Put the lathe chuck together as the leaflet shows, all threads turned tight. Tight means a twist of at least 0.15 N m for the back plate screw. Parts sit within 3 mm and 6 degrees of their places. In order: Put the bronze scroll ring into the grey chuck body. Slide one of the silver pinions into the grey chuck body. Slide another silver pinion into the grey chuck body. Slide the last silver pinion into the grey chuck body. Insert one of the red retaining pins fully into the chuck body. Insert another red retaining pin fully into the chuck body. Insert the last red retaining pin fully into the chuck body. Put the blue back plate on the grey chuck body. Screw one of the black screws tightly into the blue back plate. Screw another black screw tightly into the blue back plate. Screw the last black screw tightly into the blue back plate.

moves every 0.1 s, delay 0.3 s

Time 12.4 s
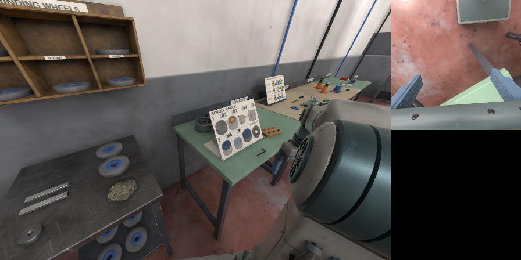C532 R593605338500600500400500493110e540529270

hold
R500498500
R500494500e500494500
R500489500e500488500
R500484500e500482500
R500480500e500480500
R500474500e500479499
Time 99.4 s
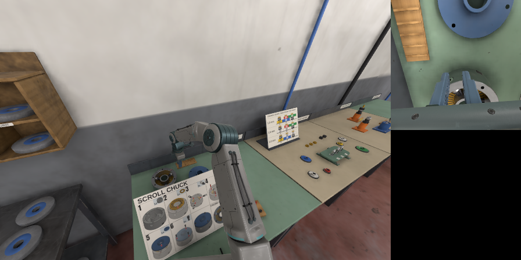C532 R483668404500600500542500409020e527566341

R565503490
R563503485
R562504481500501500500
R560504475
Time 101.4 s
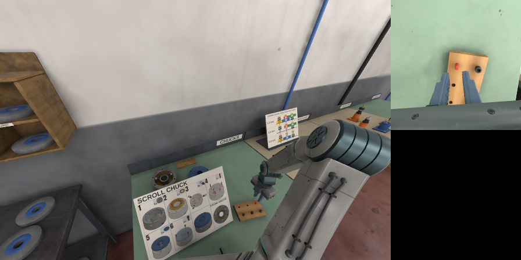C532 R588679353500600500541500409020e579547304

hold
R500504500
R500508500
R500514500
R500518500
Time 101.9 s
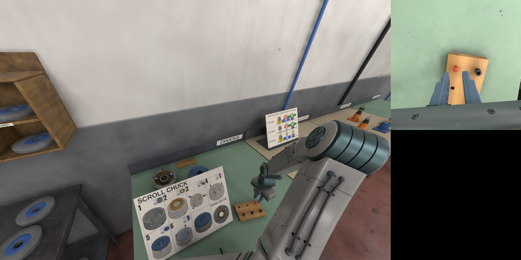C532 R589680353500600500541500409020e579548306

R499516500
R500511500
hold
R500501500
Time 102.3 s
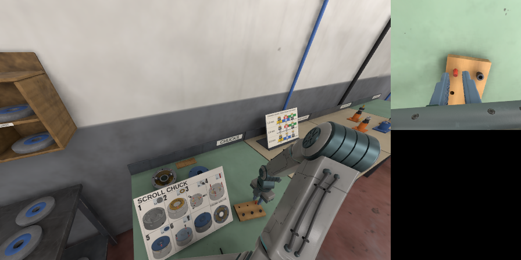C532 R589686353500600500541500409020e581551309

hold
R500500500500500500480
R500500500
hold
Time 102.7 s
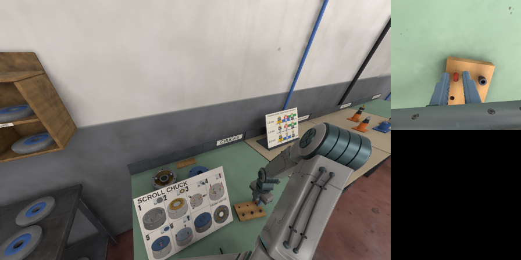C532 R588689353500600500541500409020e582553311

hold
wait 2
R500494500
R500485500
R498472502
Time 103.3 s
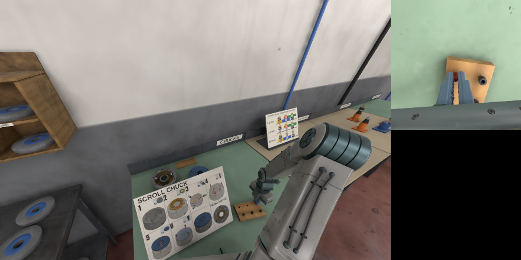C532 R588689353500600500541500409007e582553311

R494464506
R485467516
R476477527
R466487539
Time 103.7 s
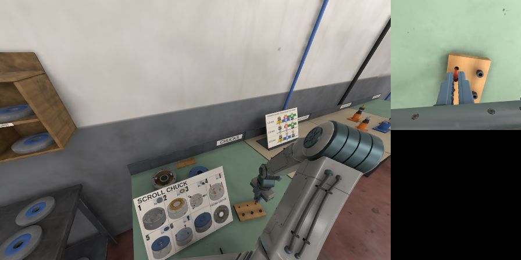C532 R588680354500600500541500409007e580550307

R460493546
R455496548
R453497546
R449497541
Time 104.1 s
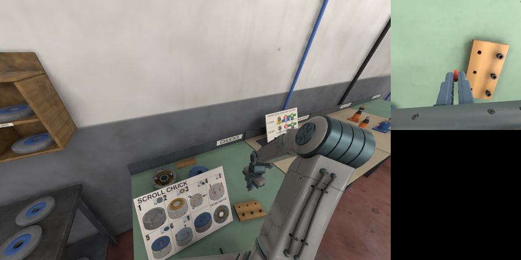C532 R576672367500600500541500409007e573546307

R446497535
R442496528
R439496521
R437496513
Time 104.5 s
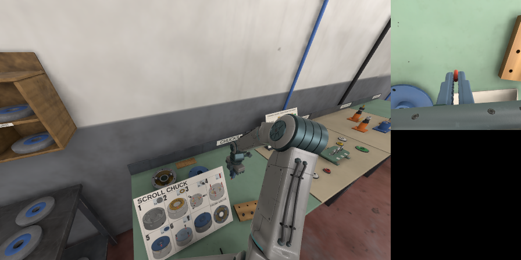C532 R556670385500600500541500409007e566551320

R436496507
R435496502
R435496498
R435496496
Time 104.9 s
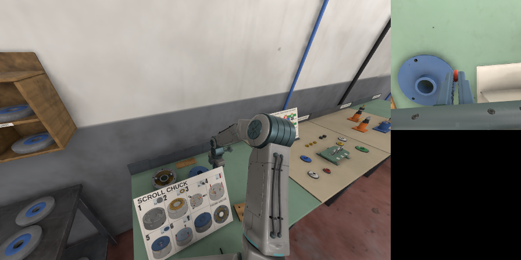C532 R527668393500600500541500409007e551554329

R435496496
R435496497
R435497497
R435496497
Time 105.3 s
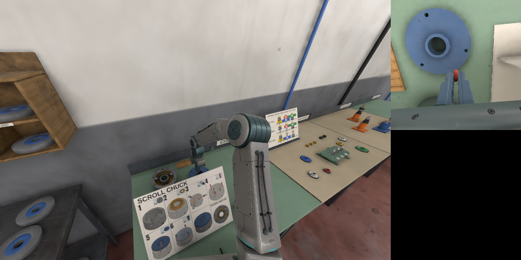C532 R502667392500600500541500409007e540555331

R435497496
R435496497
R435497497
R436496497
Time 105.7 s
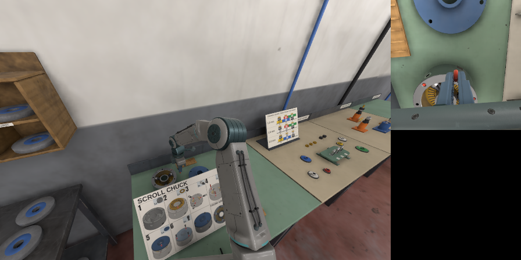C532 R475665391500600500541500409007e525559334

R440498496
R451503497
R464509498
R480513499
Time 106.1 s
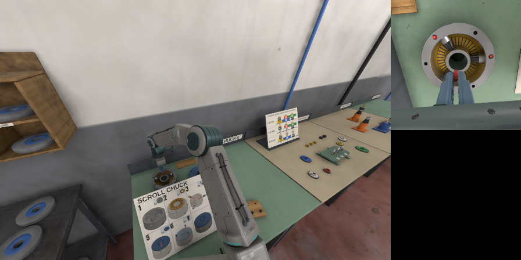C532 R447664389500600500541500409007e509567336

R491513500
R498509500
hold
R501500500
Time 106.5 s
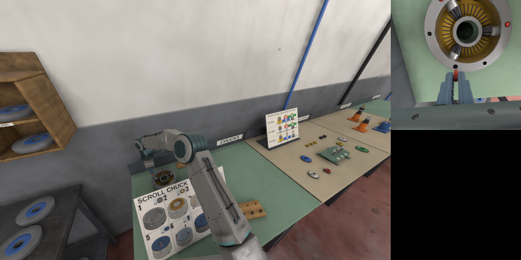C532 R434668388500600500541500409007e498576338

hold
hold
hold
R500504500
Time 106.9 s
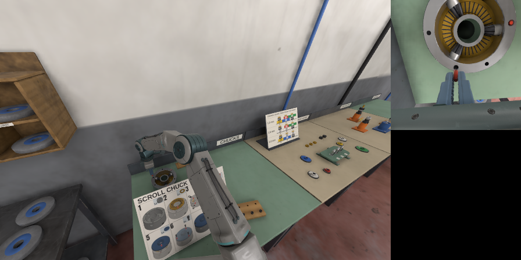C532 R434669389500600500541500409007e497576338

R500508500
R501510500
R501510500
R500510500
R500511500
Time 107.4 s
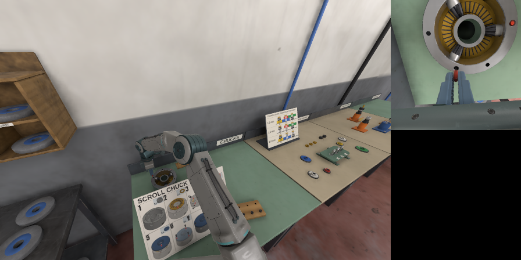C532 R434671389500600500541500409007e497577338

R500511500
R500512500
R500511500
hold
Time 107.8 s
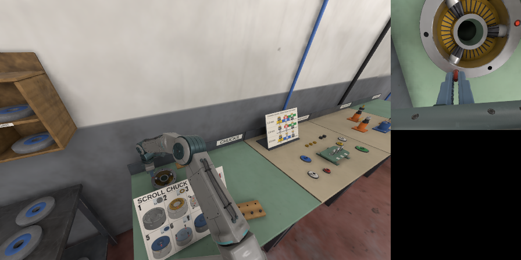C532 R434674389500600501541501409007e496579339

hold
hold
R500507500500500500510
R500507500500500500508
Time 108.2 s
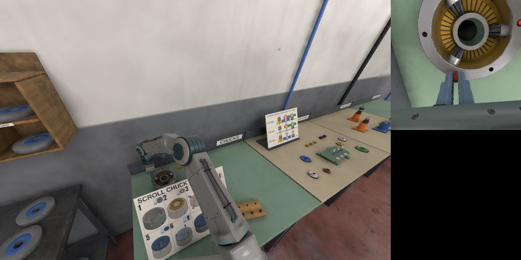C532 R434676389500600501541501409007e496579340

hold
hold
R501495500
R500491500
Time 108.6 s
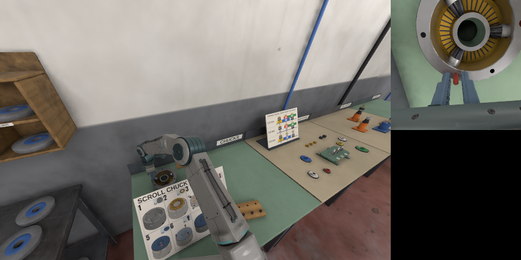C532 R434678389500600500541500409016e496580339

R500487500
R500485499
R500488500
hold
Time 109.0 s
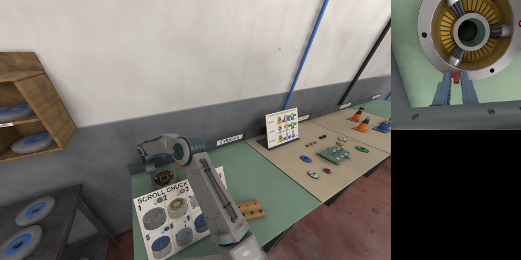C532 R434676389500600501541501409015e497579339

hold
hold
R500500500500500500485
hold
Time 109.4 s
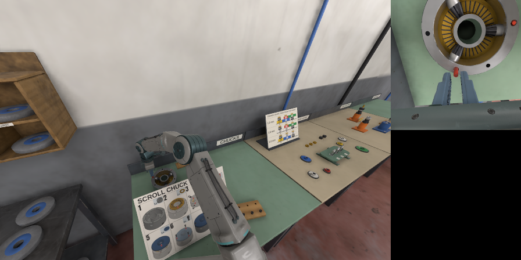C532 R434671389500600501541501409015e497577338

hold
hold
R501502500
R501506500
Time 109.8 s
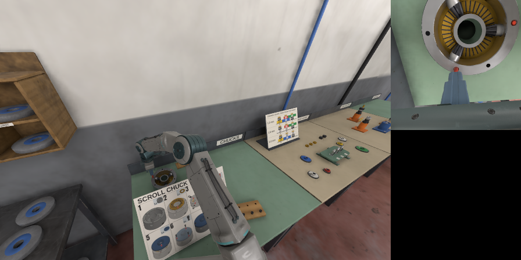C532 R434671389500600501541501409000e497577338

R500510500
R500513500
R500518499
R500522500
R500522499e499512507
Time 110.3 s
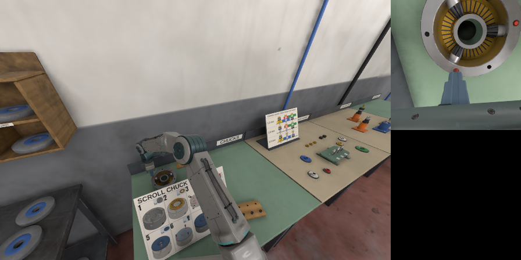C532 R434673389499600501541501409000e497578339

R500521499
R500517500
hold
hold
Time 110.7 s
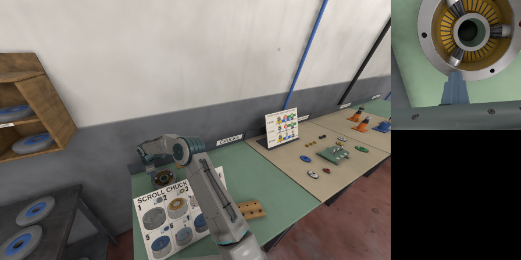C532 R434678389499600501541501409000e496581340

R500506499
R500498500
R502484500500501500500
R507470501500503500500
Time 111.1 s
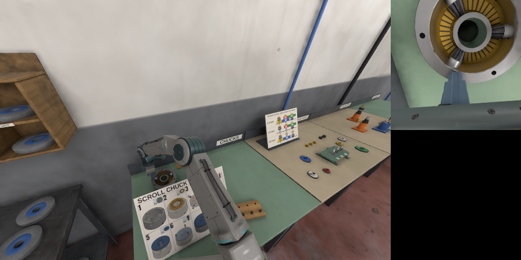C532 R434679389500600501541501409000e496581341

R519471503500506500500
R531482506500509500540
R544495510500513500540
R554502512500516500540
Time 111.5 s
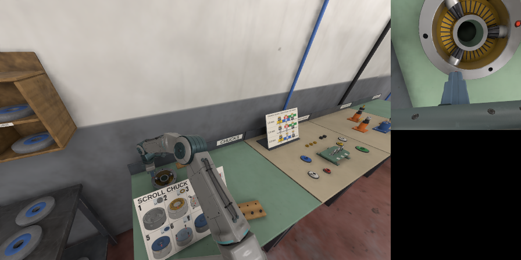C532 R435673389500600501539501408000e498578339

R560506513500517500540
R560507513500518500540
R561508512500518500500
R560507513500518500500
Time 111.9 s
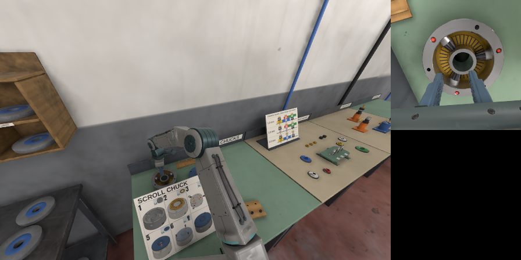C532 R455669393500600501519501402053e512568338

R561507513499518500500
R560507513499518500500
R559507512500518500500
R555507511500516500500
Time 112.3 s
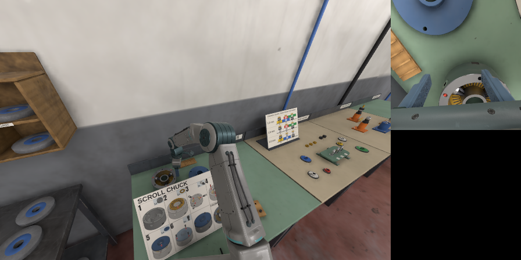C532 R478672398500600501496501400080e521565338

R544511509500513500500
R531516507500509499500
R516517504500505499500
R506515501
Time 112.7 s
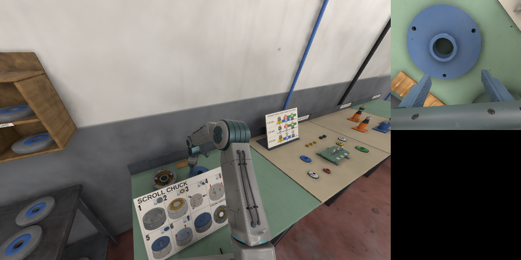C532 R505676404499600500468500405080e534564340

R502508500
hold
hold
R499505501
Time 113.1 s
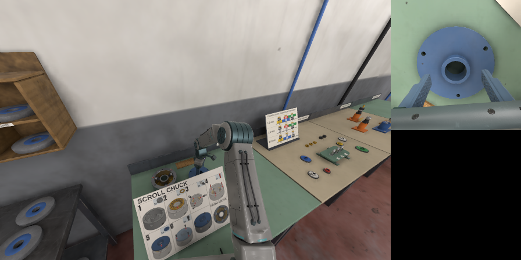C532 R511682405500600500462500407080e535567342

R498511501
R497517501500501500500
R497519501
R498518500
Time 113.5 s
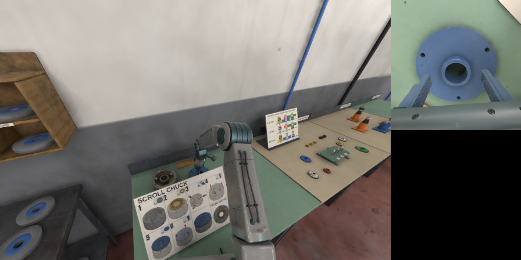C532 R511685405500600500462500407080e534568343

R499513500
R500506500
hold
hold
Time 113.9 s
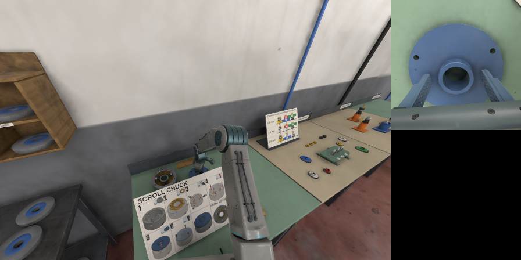C532 R510691405500600500462500408080e533572345

R500500500500500500460
R500500500500500500460
R500500500500500500460
R501500500500500500490
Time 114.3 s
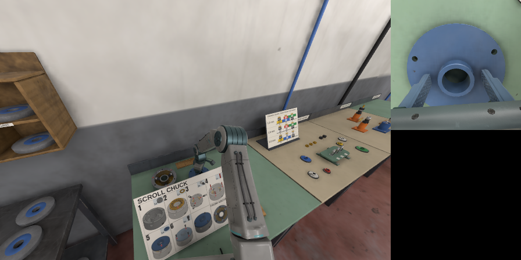C532 R510692406500600500462500408064e533573346

R501500500500500500490
R501500500500500500490
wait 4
R500493500
R500485500
R496468499500502500500
R489453498501506500500
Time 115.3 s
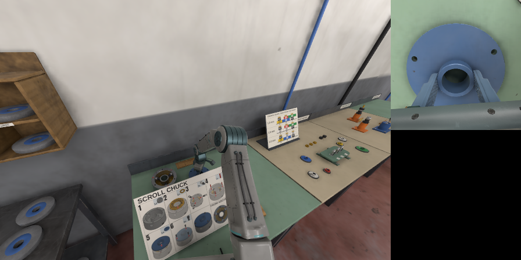C532 R510692405500600500462500408054e533573346

R475447494501514500500
R462454491501522500500
R448465488501528500500
R442472486500532500500
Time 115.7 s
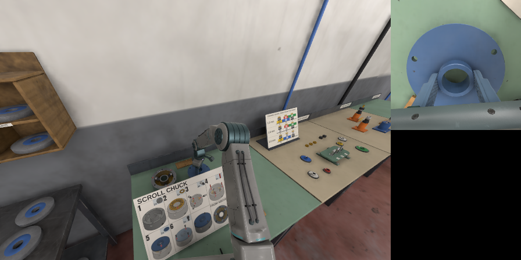C532 R507680404500600500456500410054e532567342

R443476486500532501500
R450479488501529501500
R463489490501522500500
R474498493500515500500
